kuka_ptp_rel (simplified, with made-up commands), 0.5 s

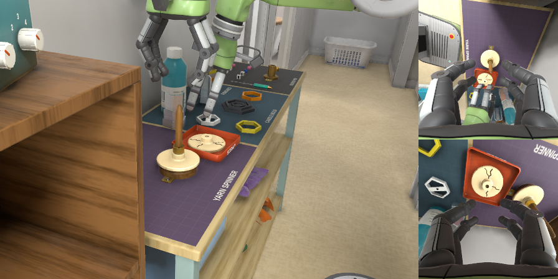R joints -31 4 27 60 153 90 66, 513 54 100, 23 12 -96, -47 88 0, 41, tips 19 -29 147, 18 29 147, -18 28 147, -18 -28 147. L joints 0 -11 43 79 123 144 -40, 465 199 204, 0 0 -100, 95 30 0, 45, tips 18 31 146, 18 -31 146, -18 -31 147, -18 31 146. Torso joints 713. Camera 83 694 386, 48 -76 -43, -83 -55 5

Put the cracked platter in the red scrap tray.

R: PTP_REL {A1 0.02, A2 -0.15, A3 0.26, A4 0.27, A5 -0.19, A6 0.48, A7 -0.22}
R: GRIP(40.6)
L: GRIP(45.0)
